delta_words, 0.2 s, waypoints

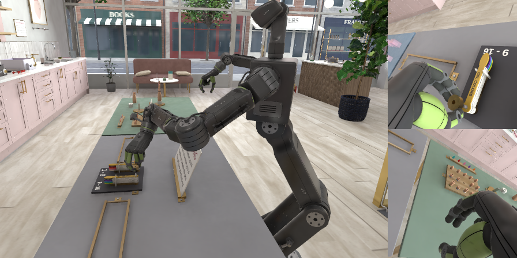R 90 294 1625, 0 100 1, -98 -1 17, 33, tips 15 23 124, 24 70 126, 6 71 125, -10 40 66, -22 39 60. L -220 474 935, 0 100 -1, 53 1 85, 17, tips 15 -32 123, 23 -64 125, 5 -64 125, -10 -43 56, -22 -42 51. Base. Camera 561, 1 32 95, 100 -2 0

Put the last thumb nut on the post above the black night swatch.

R right 0t500499500i500500500m500499500r500500500l500500500 L down 10 away 1 tipaway 0 close 15t501488496i499506498m500506498r500500499l501501501 B500500500
